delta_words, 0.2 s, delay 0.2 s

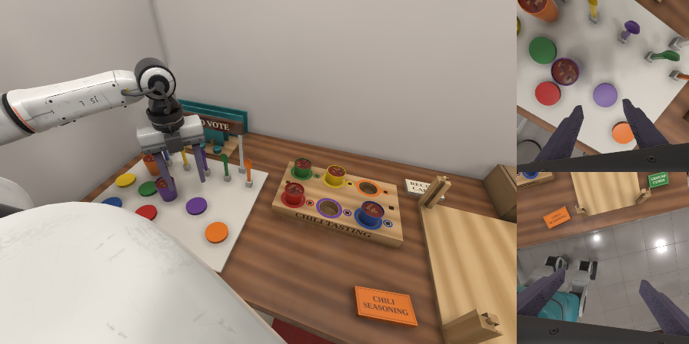R 340 140 -84, 0 100 0, 74 0 -68, 128. L -186 409 415, 1 100 0, 93 0 38, 68. Base. Head 43 42. Camera 526, 0 67 74, 100 0 0

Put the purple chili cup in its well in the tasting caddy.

R right 0 tipaway 0 L left 77 down 3 away 36 ccw 4 B500500500
